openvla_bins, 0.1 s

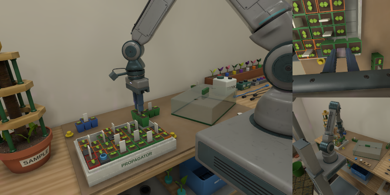R -29 38 741, 8 93 35, -50 -27 83, 19. Camera 1206, -7 -94 -34

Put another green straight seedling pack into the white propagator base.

128 131 129 128 128 128 40
